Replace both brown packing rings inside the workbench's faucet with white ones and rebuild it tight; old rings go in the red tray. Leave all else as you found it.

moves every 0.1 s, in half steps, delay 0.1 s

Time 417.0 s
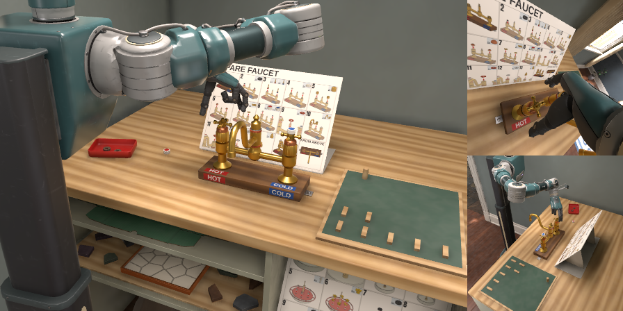C527 R492616543500600500593500537095t515492624i523601625m506604625r490540566l478539559e530550486

R428534551t500513500i500488500m500487500
R424544554t500513500i500488500m500487500
R424548552t500514500i500489500m500488500
R426550551t500513500i500488500m500488500
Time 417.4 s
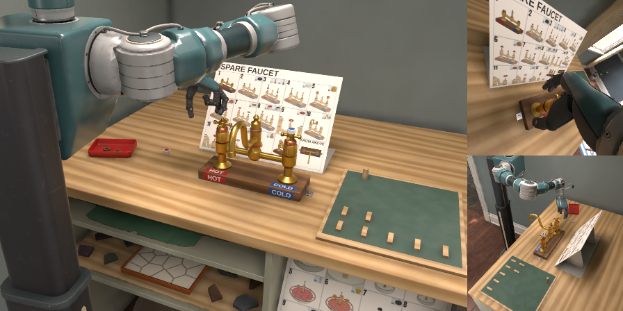C527 R477624555500600500593500537061t515510624i523584625m506587625r490540566l478539559e517555501

R426550551t500511500i500488500m500488500e426532555
R428552551t500503500i500495500m500489500e425534548
R428554551t500502500i500495500m500495500e419542544
R431560547t500499500i500499500m500499500e418546538
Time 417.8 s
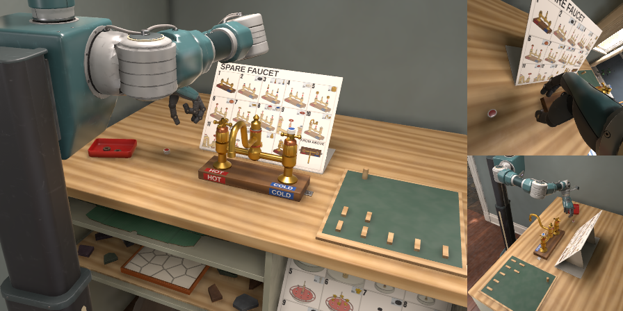C527 R462636566500600499593500537037t515521624i523573626m506573625r490540566l478539559e500563512

R435564543t500503500i500496500m500499500e423546528
R448566537t500501500i500499500m500498500e432548519
R461564526t500502500i500498500m500499500e440544512
R478556514i500501500m500499500
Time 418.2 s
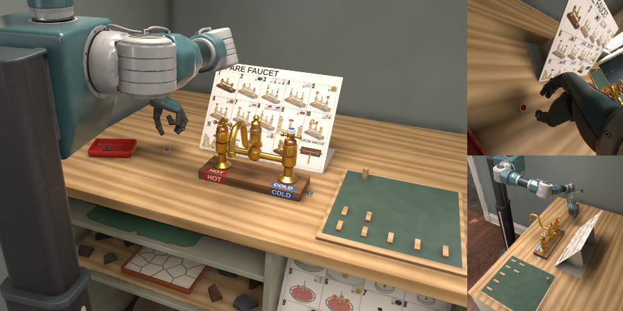C527 R451648574500600499593500537034t515522624i523570626m506571625r490540566l478539559e488570516

R492546503
R498532498
R500520498
R500508498
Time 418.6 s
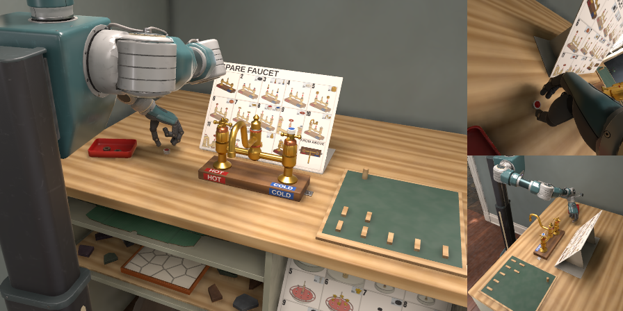C527 R448659576500600500593500537033t515523624i523571626m506570625r490540566l478539559e481577517

R498502498
hold
hold
R498500498
R498504500
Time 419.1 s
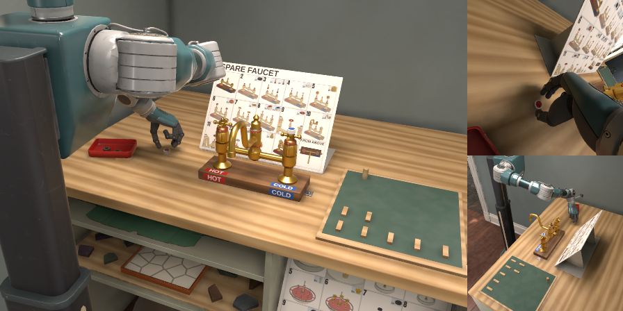C527 R448659576500600500593500537033t515523624i523571626m506570625r490540566l478539559e481578517

R498506500
R496508498
R496510498
R498510500
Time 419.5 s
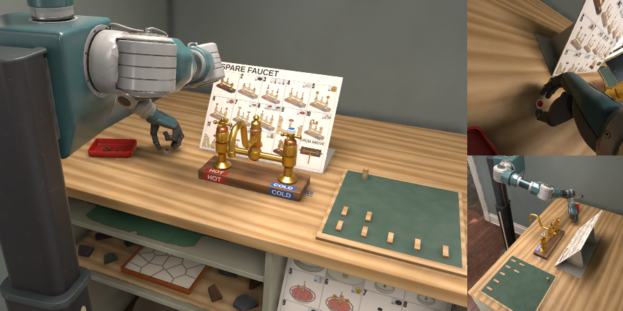C527 R448662576500600500593500537033t515523624i523571626m506570625r490540566l478539559e481579516

R498510500
R498510498
R498510496
R498508498
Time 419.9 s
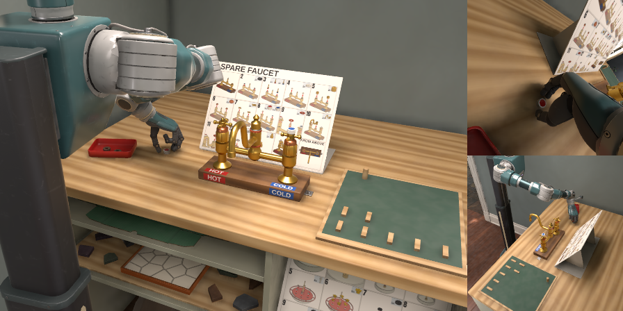C527 R448664576500600500593500537033t515523624i523571626m506570625r490540566l478539559e480581516

R498506498
R498504498
R498498498
hold
hold
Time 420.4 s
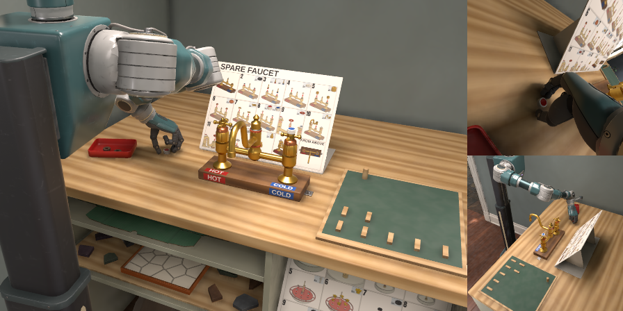C527 R448664576500600500593500537033t515523624i523571626m506570625r490540566l478539559e480581516

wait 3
Rt500504500i500496500m500497500
R500500500t500505500i500494500m500496500
Rt500505500m500496500
R498500498t500504500i500494500m500496500
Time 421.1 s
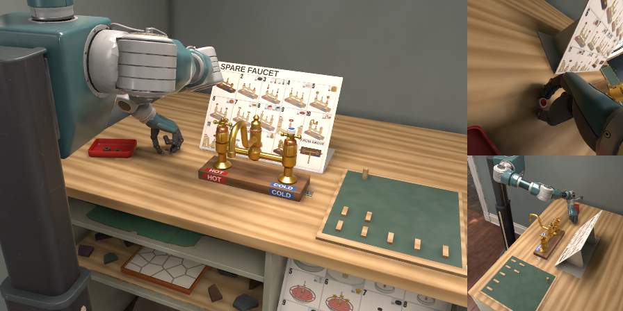C527 R448664576500600500593500537025t515527624i523566626m506567625r490540566l478539559e480581516

Rt500504500i500494500m500496500
Rt500504500i500494500m500496500
Rt500504500i500494500m500495500
Rt500500499i500499499m500495500
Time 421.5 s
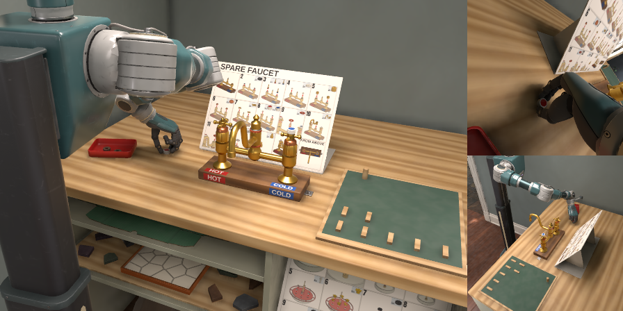C527 R448664576500600500593500537017t515530625i524561626m506563625r490540566l478539559e480581516

Rt500503499i500497499m500499500
Rt501512497i499494498m500497498r500500499l501500499
Rt502521494i498490497m500494497r500500497l501500497
Rt502524492i498489496m499491496
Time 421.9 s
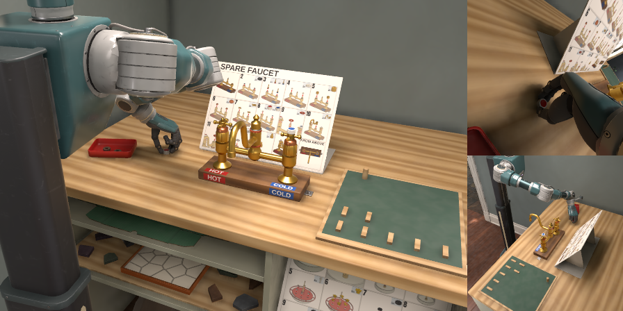C527 R448664576500600500593500537015t515531624i524559626m506561625r490540565l479539559e480581516

Rt502522493r500500497
Ri498488496m499490496r500500497l500500498
R498496498l500500498
R498490498r500500497l500501498
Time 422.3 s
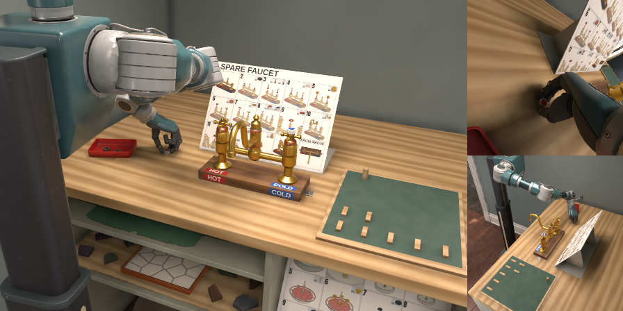C527 R448664576500600500593500537013t515532624i524559626m505561625r490540561l479539556e480581516

R498482500
R498472498r500501497l500501498
R498462498
R498456498
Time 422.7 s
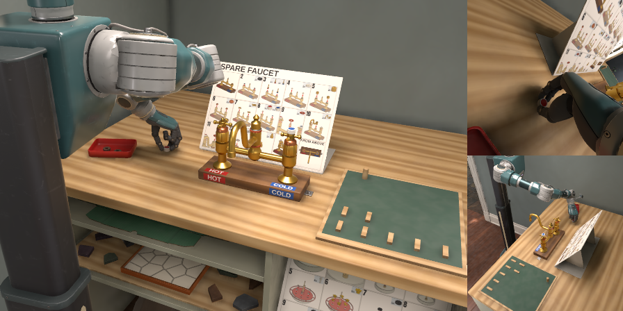C527 R448661576500600500593500537013t515532624i524559626m505561625r490540559l479540554e481579516

R505450494m500490495r500501498l500501498
R518438484e536458498
R533426473
R550424461r499502499
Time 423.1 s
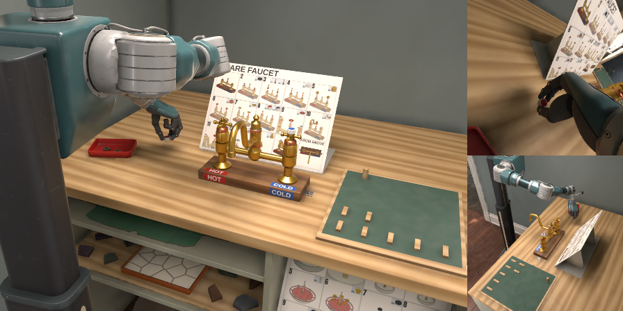C527 R451648574500600500593500537013t515532624i524559626m506561625r490542556l478542551e490570516

R559426452
R564430448e578452466
R566434447e577452460
R566438445
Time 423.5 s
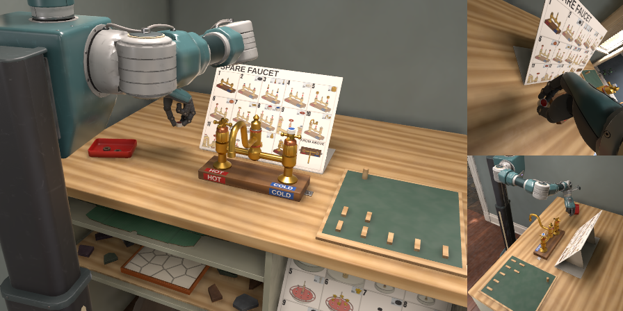C527 R464632564500600501593500537013t515532624i524559626m506561625r490543556l478542551e507559508

R568440443
R570442443
R572446443e572466431
R573452441e566470426
